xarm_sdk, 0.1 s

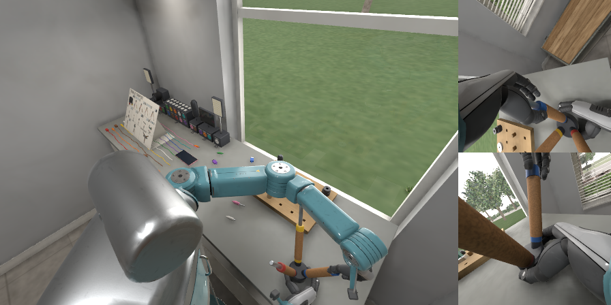R 456 157 17, -3 93 -36, 100 4 0, 60, tips 15 8 124, 23 84 125, 7 83 125. L 544 108 164, -40 22 -89, -91 -5 40, 34, tips 15 -22 125, 23 -70 126, 7 -71 126. Base. Camera 286 -167 863, -11 75 -65, 99 9 -6
right.set_servo_cartesian([455.9, 157.2, 17.0, 179.9, -68.6, 92.2])
right.set_gripper_position(533)
right.move_thumb(14.7, 8.3, 124.2)
right.move_index(23.5, 84.3, 125.5)
right.move_middle(7.0, 82.9, 124.9)
left.set_servo_cartesian([543.7, 107.8, 163.8, 155.5, 12.8, -92.8])
left.set_gripper_position(299)
left.move_thumb(15.2, -22.0, 124.7)
left.move_index(23.4, -70.4, 125.7)
left.move_middle(6.7, -71.2, 125.5)
base.move(0.0, 0.0, 0.0)

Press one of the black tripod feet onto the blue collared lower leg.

right.set_servo_cartesian([458.4, 156.0, 17.0, 179.7, -68.6, 92.1])
right.set_gripper_position(398)
right.move_thumb(14.8, 27.0, 122.2)
right.move_index(23.5, 76.7, 125.3)
right.move_middle(6.7, 74.3, 124.1)
left.set_servo_cartesian([537.8, 112.0, 149.9, 154.8, 13.0, -92.9])
left.move_thumb(15.3, -22.0, 124.7)
left.move_index(23.5, -70.3, 125.7)
left.move_middle(6.6, -71.5, 125.5)
base.move(-0.1, 0.0, 0.0)
